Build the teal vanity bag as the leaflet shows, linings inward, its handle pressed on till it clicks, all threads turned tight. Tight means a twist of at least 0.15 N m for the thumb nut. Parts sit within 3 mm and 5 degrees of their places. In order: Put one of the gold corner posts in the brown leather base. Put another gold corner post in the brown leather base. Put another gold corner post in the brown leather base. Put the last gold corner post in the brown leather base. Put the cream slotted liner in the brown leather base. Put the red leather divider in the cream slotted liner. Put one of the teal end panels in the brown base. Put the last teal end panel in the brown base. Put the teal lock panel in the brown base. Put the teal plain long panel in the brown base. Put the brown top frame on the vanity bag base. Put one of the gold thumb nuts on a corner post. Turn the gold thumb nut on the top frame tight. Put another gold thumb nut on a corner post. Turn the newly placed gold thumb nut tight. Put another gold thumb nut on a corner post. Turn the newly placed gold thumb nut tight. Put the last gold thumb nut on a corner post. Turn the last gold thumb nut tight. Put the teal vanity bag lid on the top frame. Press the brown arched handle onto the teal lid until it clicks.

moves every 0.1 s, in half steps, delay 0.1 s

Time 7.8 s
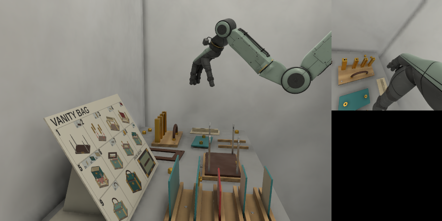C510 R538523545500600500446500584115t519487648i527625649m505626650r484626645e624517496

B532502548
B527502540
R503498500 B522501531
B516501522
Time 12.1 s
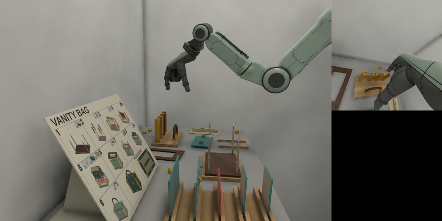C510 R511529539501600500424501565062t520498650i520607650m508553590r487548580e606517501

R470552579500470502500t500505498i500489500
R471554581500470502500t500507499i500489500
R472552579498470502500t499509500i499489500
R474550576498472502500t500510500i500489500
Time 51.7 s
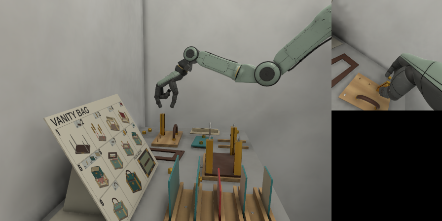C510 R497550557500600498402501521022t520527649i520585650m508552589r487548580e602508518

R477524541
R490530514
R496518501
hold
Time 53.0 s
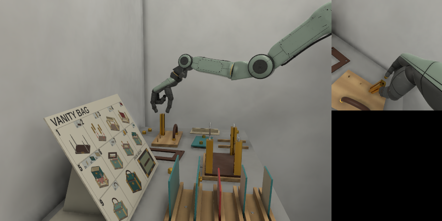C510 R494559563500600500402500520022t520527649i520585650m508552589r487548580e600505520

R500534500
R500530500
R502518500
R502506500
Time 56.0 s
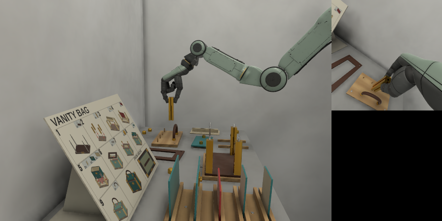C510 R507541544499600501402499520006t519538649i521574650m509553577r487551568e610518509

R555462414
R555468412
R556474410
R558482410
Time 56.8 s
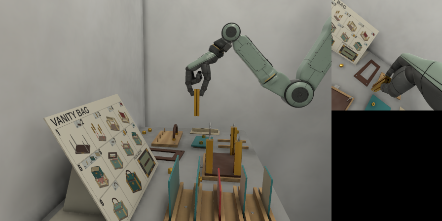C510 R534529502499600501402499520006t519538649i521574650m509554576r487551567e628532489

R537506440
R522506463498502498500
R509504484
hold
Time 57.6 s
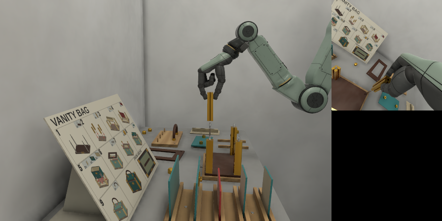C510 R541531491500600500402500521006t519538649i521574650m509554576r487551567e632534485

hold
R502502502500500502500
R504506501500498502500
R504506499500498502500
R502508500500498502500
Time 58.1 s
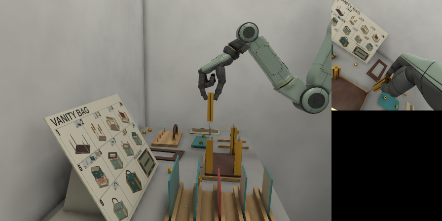C510 R541532491499600500402499520006t519538649i521574650m509554576r487551567e634534485

R502508500
R500508500
R500510500
R500510500
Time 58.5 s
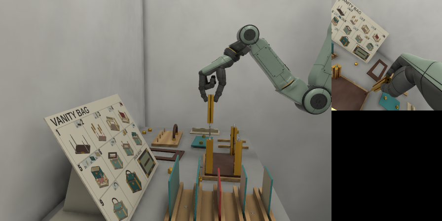C510 R542533491498600500402498519006t519538649i521574650m509554576r487551567e636535485

hold
hold
hold
R500508500
R502518500
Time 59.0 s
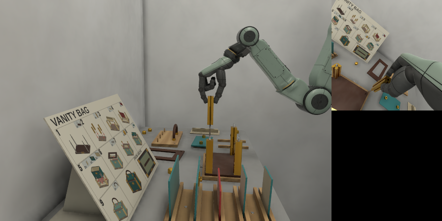C510 R542534491499600500402499519006t519538649i521574650m509554576r487551567e636535485

R502532500
R500546500
R500556500
R500558500
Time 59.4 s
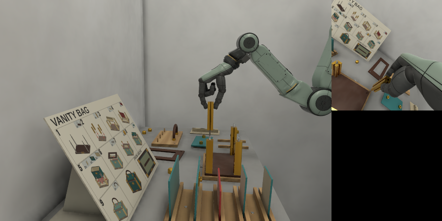C510 R542542491499600500402499519006t519538649i521574650m509554576r487551567e641537485

R500560500
R500560500
R502556502
R502548502
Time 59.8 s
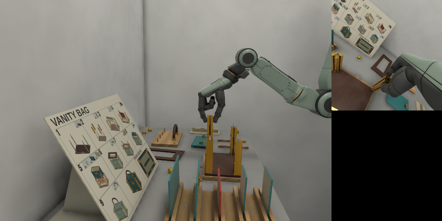C510 R542555491499600500402499519006t519538649i521574650m509554576r487551567e648538484

R500536500
R500524500
R502512500
hold
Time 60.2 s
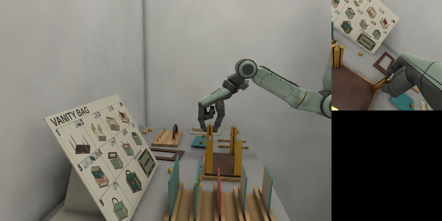C510 R542564491499600500402499519006t519538649i521573650m509554576r487551567e653539484

Rt503515495m500501499r500501500
hold
R500500500t502512497i502489497
Rt500504499i500496499m500499500
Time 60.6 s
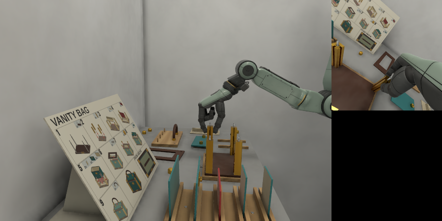C510 R542564491498600500402498519006t520538648i521574650m509554576r487552567e653539484

Rt499500500i500501500m500499501r500499500
Rt500499500
Rt500499500
Rt500499500i500501500
Rt500497500i500503500
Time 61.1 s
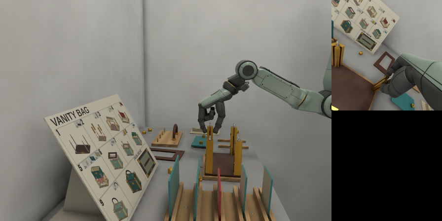C510 R542564491498600500402498519009t520536649i521576650m509554576r487551567e653539484

Rt500493500i499507500m500500502r500499503
Rt500491500i499508500m500497505r500499506
Rt500494500m500499508r500498509
Rm499500507r500499507
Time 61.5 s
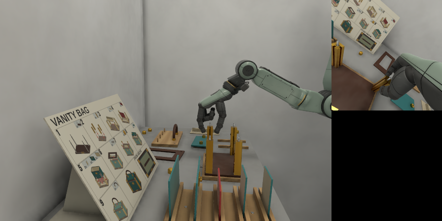C510 R542564491498600500402498519020t519528649i520584650m509551581r487549573e653539484

Rm499501507r500499506
R500498500m499500505
R500492500m500500503
R500484500m500501502
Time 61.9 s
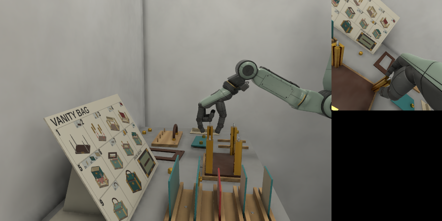C510 R542563491498600500402498519022t519527649i520585650m508552588r487548579e653539484

R500472500
R500458500
R500448500
R501448504500502500500
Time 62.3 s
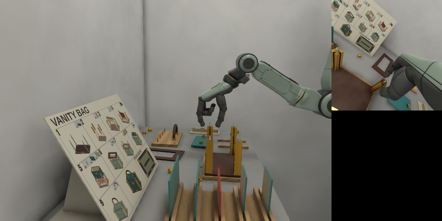C510 R542555491498600500402498519022t519527649i520585650m508553589r487548579e649538484

R503468526500512500500
R503492550498524500500
R506508564498532498500r500500501
R507514568500534498500
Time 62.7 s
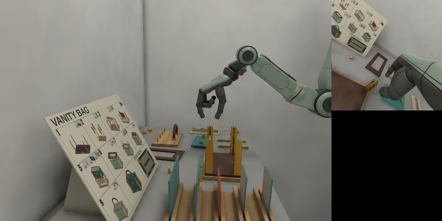C510 R542551498498600499405498532022t519527649i520585650m508553589r487548579e647538485

R506516566500532500500
R505514560502530500500
R506510544502522500500
R503506526502514500500
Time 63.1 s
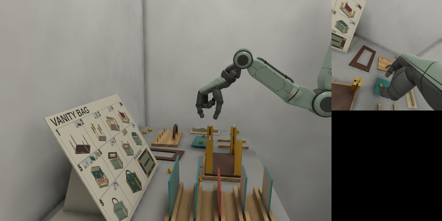C510 R544554512499600499415499553022t519527649i520585650m508553589r487548580e647538487

R502504512
R501502504
R500500500500500500500
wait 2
Rt500496501i500506501m500500505
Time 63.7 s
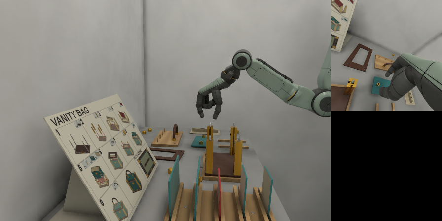C510 R544555515499600500418499557022t519527649i520585650m508553589r487548580e647538487

Rt500484502i500518502m499503524
Rt500470501i503530501m498527549
Rt500466498i508530498m499563552
Rt500475497i507521497m499562534
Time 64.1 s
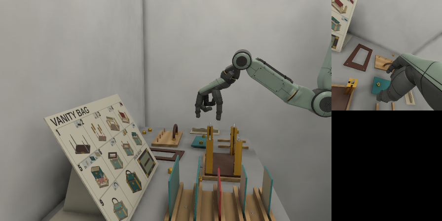C510 R544555515499600500418499557078t519500650i523615652m506578639r487548580e647538487

Ri508510497m502546510
Rm502520501
hold
Rt500504501i501502499m501499500
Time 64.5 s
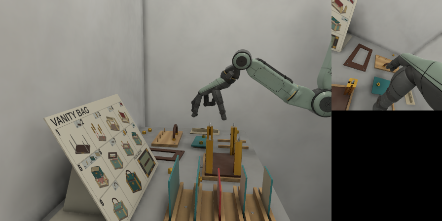C510 R544555515499600500417499556115t519487648i531620651m508625650r487548580e647538487

R501502508500504500500t500508501i500499499m500494499
R502506520500510500500t500511501i500496499m500490500
R503514538500518500500t500511500i500495498m500490500
R506520556500526500500t500511500i500495498m500489500
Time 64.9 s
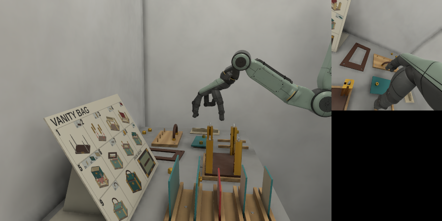C510 R545556519499600500422499563097t519499649i530614651m508615650r487548580e647538487

R507524570500534500500t500511500i500494499m500489500
R508524574500536500500t500511500i500493500m500489500
R508526574500536498500t500511500i500490500m500489500
R508526574502538498500t500511500i500490500m500489500
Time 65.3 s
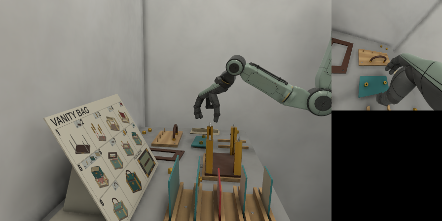C510 R546562535499600499442501581072t519512649i530605650m508601650r487548580e644537490

R508526574502538500500t500510500i500489500m500489500
R508526576502538500500t500509500i500489500m500489500
R508524576502536500500t500508500i500489500m500489500
R508526574502536500500t500509500i500489500m500490500
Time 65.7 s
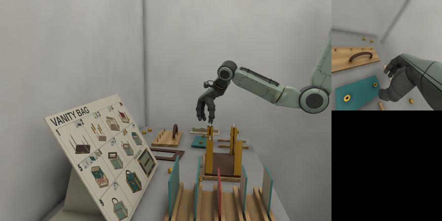C510 R548568552500600499467501595046t519524649i530591650m508587650r487548580e639535494

R508526574502538500500t500508500i500489500m500495500
R508524574500538498500t500503500i500495500m500497500
R508524574500536498500t500499500i500499500
R508526576502536500500t500503499i500498499m500496499r500500499
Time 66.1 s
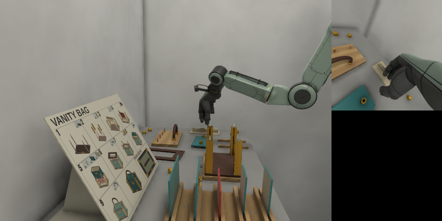C510 R550573567500600499492501600033t519530649i530582650m508582650r487548580e633533499

R508526574502536500500t500502500i500498500m500499500
R507522568502534500500t500504499m500498499
R506516554502526500500t500499500i500501500m500501500
R504510534502518500500t500499500i501500500r500500501
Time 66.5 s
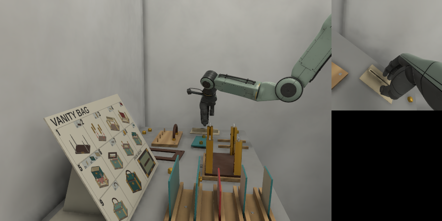C510 R552579583500600499520501598028t520533648i530581650m508579649r487548579e623526509

R501506518502510500500t500499501
Ri500499500
R500498500
hold
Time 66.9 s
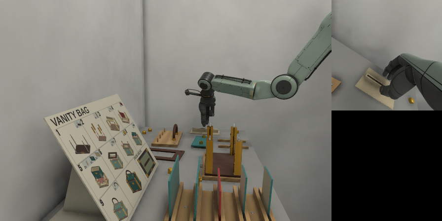C510 R552579586501600500525500597030t519531649i531581650m508580649r487548580e622525511

hold
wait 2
R504512499
R508522500
R506526501500498500500
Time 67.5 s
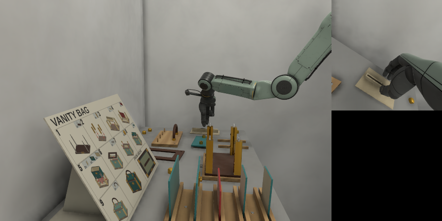C510 R552580586501600500525500597030t519532649i531580650m508580649r487548580e622525511

R504528501
R502528500
R502526500
R500516500
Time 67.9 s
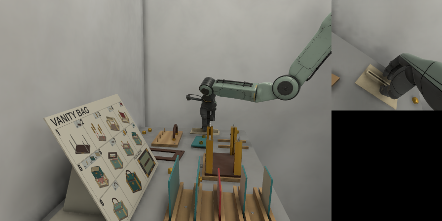C510 R553587586501600500524500597030t519532649i531580650m508580649r487548580e623526510

hold
hold
Rt500505499i500497500m500497500
Rt500506499i500496500m500496500
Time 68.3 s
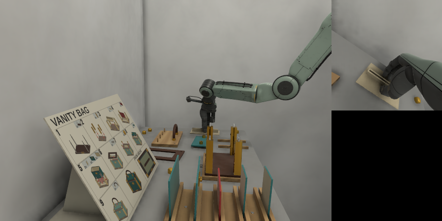C510 R553588586500600500524500597029t519532649i531580650m508580649r487548580e623526510

Ri500496500m500496500
Rt500504500i500496500m500496500
Rt500503500i500496500m500496500
Rt500503500i500496500m500496500
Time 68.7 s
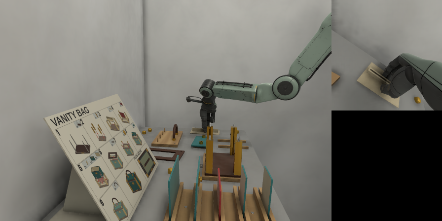C510 R553588586500600500524500597019t519537648i531575650m508575649r487548580e623526510

Rt500504500i500496500m500496500
Rt500504500i500496500m500496500
Rt500504500i500498500m500501500
Rt500505500i500501500m500501500
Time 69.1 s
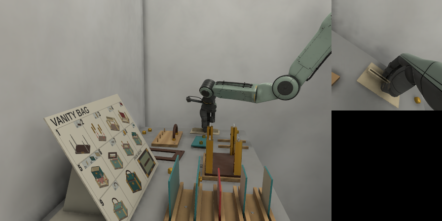C510 R553588586500600500524500597012t519540649i531571650m508571650r487548580e623526510

Rt500505500i500501500
Rt500501500i500499500
Rt501506498i499494499m500496499r500500498
Rt502513495i499490497m500493497r500500496
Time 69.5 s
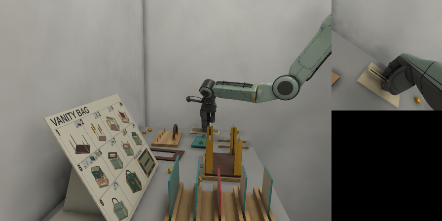C510 R553588586500600500524500597011t519542649i531572650m508572650r487548580e623526510

Rt502518493i498489496m500491496
Rr500500496
R503490493t502518494r500500497
R505464485500496498500r500500497
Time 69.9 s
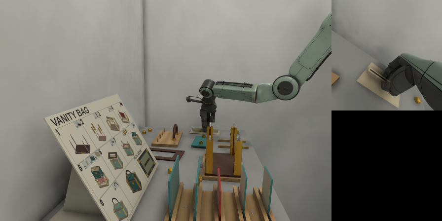C510 R553588586501600500524500597008t519543648i530570650m508570649r487548575e623526510

R508448468502488500500r500500497
R516448446502482500500
R523452428502478500500r500501497
R524452420502474498500
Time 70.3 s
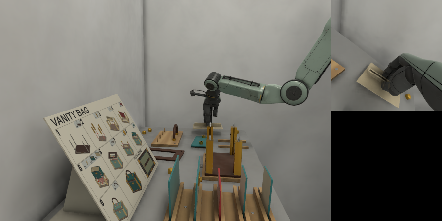C510 R556578577501600501514499599008t519543648i530570650m508570649r487548572e629530505

R525450416500470498500r500501497
R524450412500470498500
R524450410502470498500r500501498
R521450408502468498500
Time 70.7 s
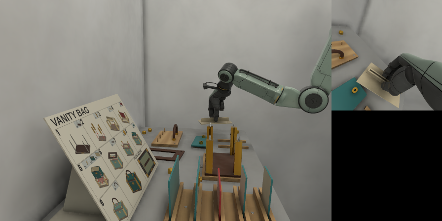C510 R562565556501600504489496599008t519543648i530570650m508570649r487550568e644537493

R519452407500468498500
R515456406500468498500m499493497r500502499
R513458406502466498500
R508460405501464496500
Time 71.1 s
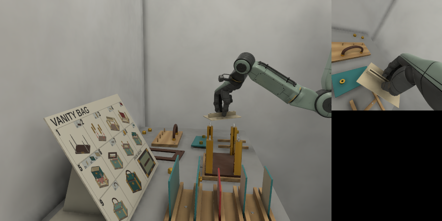C510 R565556537501600506468495594008t519543648i530570650m508570649r487551567e652539488

R505464406499464496500
R500470404499464496500
R495474407499462496500
R489480410501462496500
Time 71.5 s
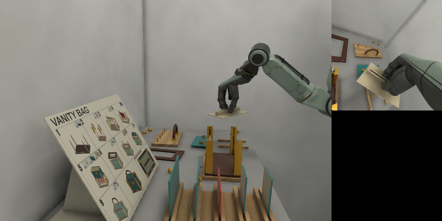C510 R566548514502600508440495580008t519543648i530570650m508570649r487552567e658540483

R485486411501464496500
R479490412499464496500
R476494415499464496500
R472498416499464496500
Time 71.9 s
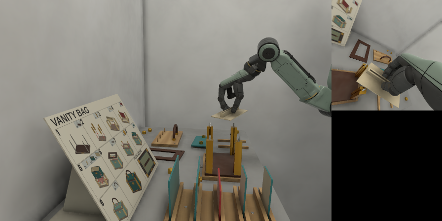C510 R563545497502599510423495563008t519543648i530570650m508570649r487552567e657540482

R468502418499462496500
R465506421501462496500
R463510422501464496500
R462510426499466496500
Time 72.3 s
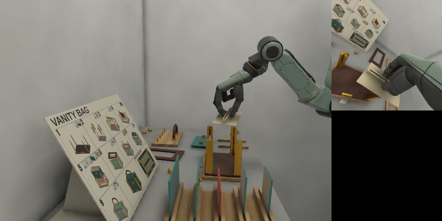C510 R556546480503599513408498539008t519543648i530570650m508570649r487552567e653539480

R465510433499468496500
R472508450500476498500
R482506471500486500500
R492502487498494500500
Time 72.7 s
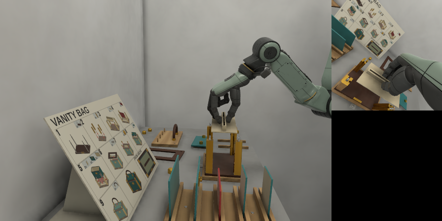C510 R549549467503599514402500519008t519543648i530570650m508570649r487552567e647538477

hold
hold
hold
hold
hold
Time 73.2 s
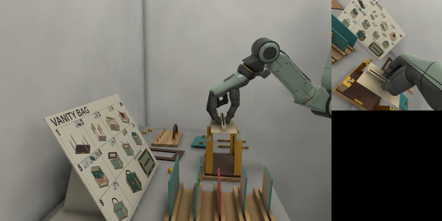C510 R548549466503599513402500518008t519543648i530570650m508570649r487552567e647538477

hold
R502512500
R504524499
R502530502
R500530502
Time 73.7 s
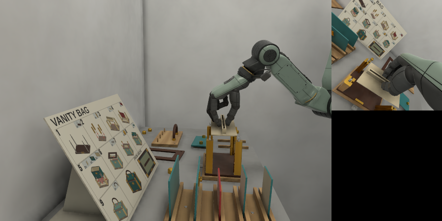C510 R549552466503599513402500518008t519543648i530570650m508570649r487552567e649538478

R502534500
R500536500500502502500
R500544500
R502554500
